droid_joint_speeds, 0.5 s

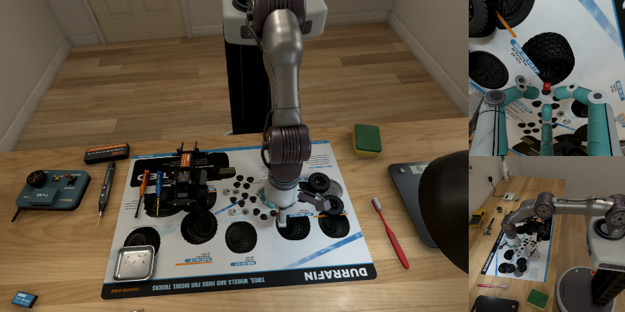R joints 0 84 48 46 64, 556 0 29, 4 0 -100, 44 -90 2, 24, tips 0 -19 111, 16 9 111, -16 9 111. Torso joints 686. Camera 840 -84 610, -62 -2 -79, 5 100 -6

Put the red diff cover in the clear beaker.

[0.00, 0.19, -0.21, 0.01, 0.24, 0.80, 0.000, 0.000, 0.000, 0.000, 0.000, 0.000, 0.000, 0.000, 0.000, 0.000]
